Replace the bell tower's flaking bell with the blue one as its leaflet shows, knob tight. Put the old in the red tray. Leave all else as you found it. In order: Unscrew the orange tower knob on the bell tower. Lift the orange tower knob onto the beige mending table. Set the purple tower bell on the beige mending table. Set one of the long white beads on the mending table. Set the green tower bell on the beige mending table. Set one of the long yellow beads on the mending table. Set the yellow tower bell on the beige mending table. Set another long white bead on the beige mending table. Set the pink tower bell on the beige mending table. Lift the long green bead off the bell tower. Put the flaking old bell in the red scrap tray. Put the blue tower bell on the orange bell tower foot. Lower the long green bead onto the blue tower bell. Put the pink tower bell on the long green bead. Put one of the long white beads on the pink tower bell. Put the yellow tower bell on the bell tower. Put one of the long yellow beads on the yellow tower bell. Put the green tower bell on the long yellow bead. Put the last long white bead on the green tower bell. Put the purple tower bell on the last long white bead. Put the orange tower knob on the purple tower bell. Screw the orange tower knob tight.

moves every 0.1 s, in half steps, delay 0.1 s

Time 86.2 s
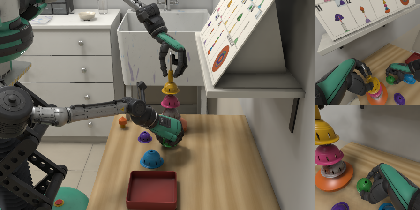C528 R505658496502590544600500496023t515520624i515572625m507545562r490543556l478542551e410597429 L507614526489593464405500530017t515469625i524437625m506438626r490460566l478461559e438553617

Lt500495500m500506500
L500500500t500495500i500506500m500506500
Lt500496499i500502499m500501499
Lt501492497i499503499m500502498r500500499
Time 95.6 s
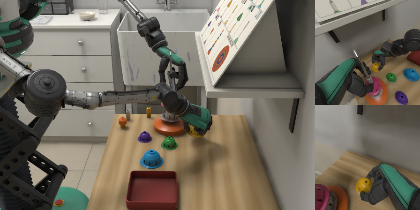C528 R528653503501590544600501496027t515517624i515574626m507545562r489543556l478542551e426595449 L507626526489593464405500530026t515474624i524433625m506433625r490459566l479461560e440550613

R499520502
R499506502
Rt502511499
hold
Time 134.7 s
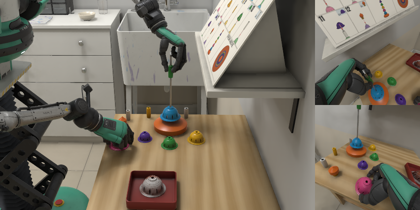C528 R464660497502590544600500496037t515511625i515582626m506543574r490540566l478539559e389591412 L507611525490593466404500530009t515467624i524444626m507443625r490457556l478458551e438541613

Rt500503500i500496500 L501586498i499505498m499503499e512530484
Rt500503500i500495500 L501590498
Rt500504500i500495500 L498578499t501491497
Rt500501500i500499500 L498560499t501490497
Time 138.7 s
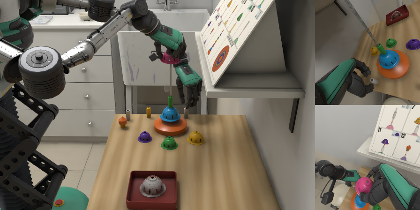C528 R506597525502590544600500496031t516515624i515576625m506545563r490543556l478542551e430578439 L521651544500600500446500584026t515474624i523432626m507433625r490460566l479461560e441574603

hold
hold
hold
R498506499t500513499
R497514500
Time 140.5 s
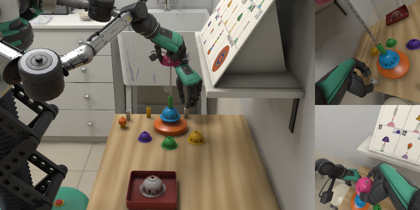C528 R506598525502590544600500496031t515515625i515576625m506545563r490543556l478542551e429579439 L521651544500600500446500584026t515474624i523432626m507433625r490460566l479461560e441574603

hold
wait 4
R500504500
R500510500
R499512502
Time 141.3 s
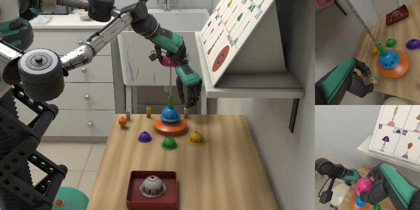C528 R506599525502590544600500496031t515515625i515576625m506545563r490543556l478542551e429579439 L521650544500600500446500584026t515474624i523432626m507433625r490460566l479461560e441574603

R499510502
R498506499
hold
Rt499512498i501488498
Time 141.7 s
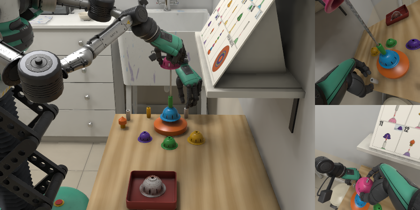C528 R506601525502590544600500496030t515515625i515576625m506545563r490543556l478542551e429580439 L521651544500600500446500584026t515474624i523432626m507433625r490460566l479461560e441574603

hold
R500500500 L500500500
R500510500 L500508500
R499526502 L498516499
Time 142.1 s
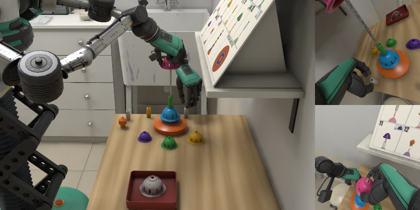C528 R506601525502590544600500496031t514515624i515576625m506545563r490543556l478542551e429580439 L521651544500600500446500584026t515474624i523432626m507433625r490460566l479461560e441574603

R499548502 L501526498
R498564499e490520496 L503532500
R498576499e487522497 L500530500
R498580499 L500520500500500500500t500498500i500503500m500502500
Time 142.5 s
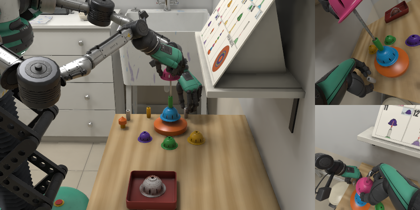C528 R506613525502590544600500496031t514515624i515576625m506545563r490543556l478542551e427584439 L521657544500600500446500584026t515474624i523432626m507433625r490460566l479461560e441577600

R498582499 L500510500t500495500i500505500m500505500
R497578500 Li500505500
R498560499 Lt500496500i500506500m500505500
R498542499 Lt500496500i500506500m500505500
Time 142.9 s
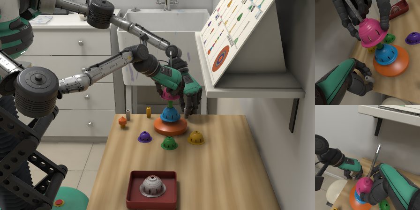C528 R506630525502590544600500496030t514516624i515577625m506545563r490543556l478542551e424590440 L522659544500600500446500584017t515470624i523437626m507437625r490460566l479461560e441579598

R498528499 Lt500496500i500506500m500505500
R499518502t501509499i501490499 Lt500496500i500506500m500505500
R500510500t500503500i500497500 Lt500501500i500501499m500505500
Rt500499500i500501500 Lt501497499i500503499m500501499
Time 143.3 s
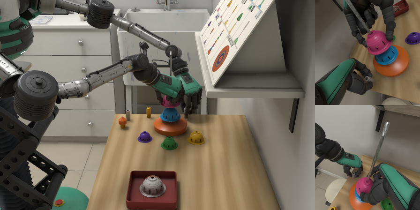C528 R506636525502590544600500496031t515515624i515577625m506545563r490543556l478542551e423593441 L522659544500600500446500584010t515468625i524443626m507442626r490460566l479461560e441579598

R498500499t500499500i500501500 Lt501491497i499504498m499502498r500500498l500500498
Rt500498500i500502500 Lt501489497r500500497l501500497
Rt500497500i500502500 Lt501491498
Rt500494500i500506500m500499502r500499501l500499501 Li499505499m500503499r500500497l501499497
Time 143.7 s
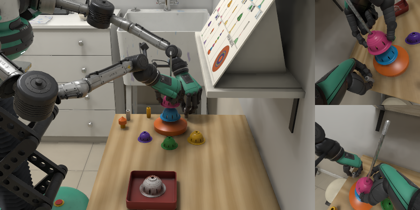C528 R506636525502590544600500496034t515514624i515579625m506545563r490543556l478542551e423593441 L522659544500600500446500584009t515466624i524443626m506442625r490460564l479461558e441579598

Rt500494500i500507500m500499505r500499502l500500503 Lr500500497
Ri500505500m500500506r500498506l501498505 Ll501500498
Rm500500506r500499504l500499503 Lt501492498i499505498r500500497l500500498
Rm500500505l501498505 L497498500l500500498
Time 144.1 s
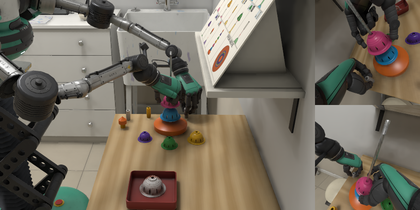C528 R506636525502590544600500496043t515508624i515586625m506545568r490541560l478540555e423593441 L522659544500600500446500584008t515466624i524443626m506442625r490460561l479460555e441579598

Rm500499505r500498503 L497486500t501491497i499505498m500504498r500499497l500500498
R500498497t500501500r500498503 L500468500l500499498
R499496486r500499503l500500502 L497444500500498500500r500499498e506458527
R499492470 L490426499500494500500i499506498r500499498e507442538
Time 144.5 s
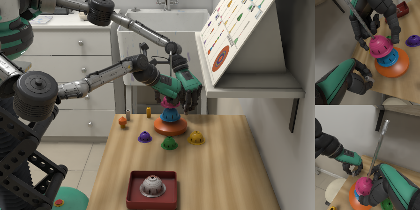C528 R506636524502590544600500496042t515507624i515586625m506544574r490539563l479539559e423593441 L521654544500600500446500584008t515466624i524443626m506443625r490459558l478460552e441577600

R498488451r500501501 L477414496500486500500t501490497l500499499
R500486436t500502500i500498500r500501502e483480456 L463412494502480501500t501489497m500504498r500499499
R527500436t500504500i500496500r500501501 L454410492502474501500i498506498r500499499
R557514444t500502500i500499500r500500501 L454410489499472502500
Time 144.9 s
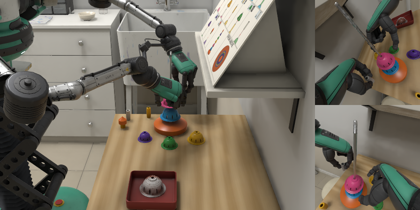C528 R507634513502590544600499496041t515509624i515585625m506544574r490540565l478539560e420591434 L516636543500600501436500577008t515466624i524443626m506443625r490458556l478458551e441562611

R578530459t500503500i500497500 L464410487499472502500e484418521
R583536474t500499500i500501500 L475408486500470503500e486418504
R570546484 L487404481502470501500
R552548489498502499500 L495400475500470500500
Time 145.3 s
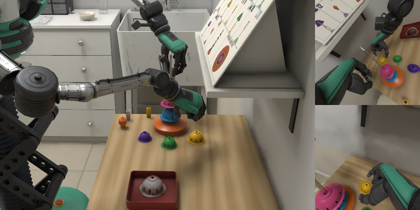C528 R524641505501590544600500496038t515511624i515583626m506544574r490540566l478539560e424589439 L509616540500600500421500561008t515466624i524443626m507442625r490457556l478458551e437543616

R527548494 L500402473502472501500
R507536498 L507400474502472501500e498448466
R500520500 L510402474500472500500e497448460
L505408470500474500500
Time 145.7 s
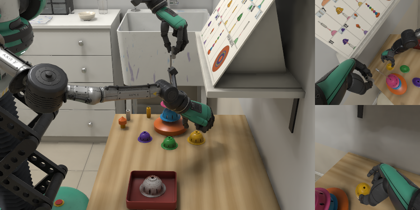C528 R529650504502590544600500496039t515510624i515584625m506544574r490540566l478539560e427591448 L510594534500600500409500542008t515466624i524443626m507442625r490457556l478458551e436531612

L493432462500480500500
L481460457500488500500
L482492469500494500500
L488512484
